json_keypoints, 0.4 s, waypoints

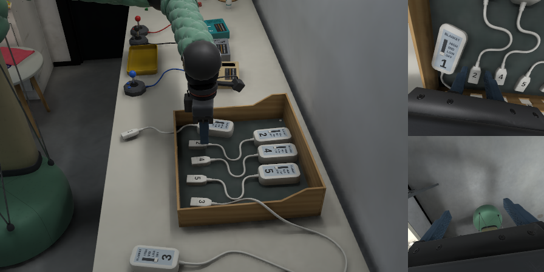R 809 31 303, 0 0 -100, 0 -100 0, 110. L 518 859 41, 0 0 -100, 99 -10 0, 35. Camera 1351 812 716, -77 4 -63, 8 100 -3
{"right": {"points": [809.6, 31.4, 423.4, 809.4, 96.2, 303.3, 809.5, -33.8, 303.6]}, "left": {"points": [518.1, 858.8, 161.3, 545.7, 855.8, 41.3, 491.1, 861.6, 41.2]}}

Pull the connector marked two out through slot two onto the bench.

{"right": {"points": [809.9, 31.8, 423.2, 809.6, 96.5, 303.0, 809.7, -33.5, 303.4]}, "left": {"points": [517.9, 858.9, 135.0, 545.5, 856.1, 15.0, 490.9, 861.8, 14.9]}}
